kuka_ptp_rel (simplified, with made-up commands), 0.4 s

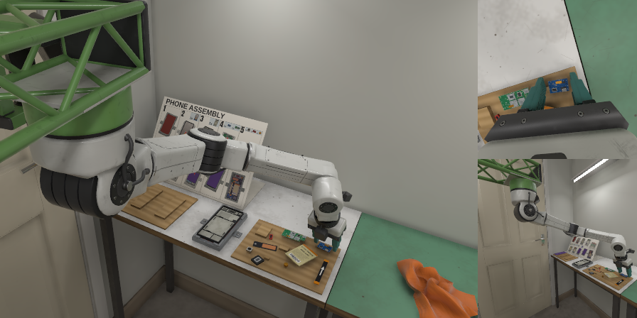R joints 3 72 97 67 -56 -65 120, 822 -393 832, 35 -13 -93, -33 -94 0, 48. Torso joints 464. Base. Camera -99 -337 1597, 84 21 -50, 27 -96 6

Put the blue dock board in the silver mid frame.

PTP_REL {A1 0.05, A2 -0.04, A3 -0.04, A4 -0.19, A5 -0.05, A6 0.02, A7 0.15}
GRIP(44.3)
